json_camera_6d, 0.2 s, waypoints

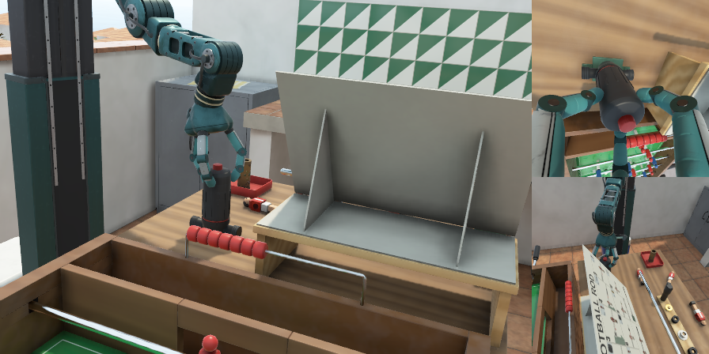R -101 1 1106, 14 99 9, 69 -3 -72, 51, tips 0 -34 152, 28 16 152, -29 17 152. Camera 480, 6 -95 -31
{"arm": {"position": [-0.101, 0.001, 1.106], "rotation": [0.708, -0.166, 0.686, 0.692, -0.030, -0.722], "gripper": 0.051, "thumb": [0.000, -0.034, 0.152], "index": [0.028, 0.016, 0.152], "middle": [-0.029, 0.017, 0.152]}}

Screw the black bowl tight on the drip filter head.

{"arm": {"position": [-0.102, 0.001, 1.106], "rotation": [0.961, -0.029, 0.276, 0.276, 0.015, -0.961], "gripper": 0.036, "thumb": [0.000, -0.013, 0.144], "index": [0.002, 0.001, 0.138], "middle": [-0.001, 0.000, 0.137]}}
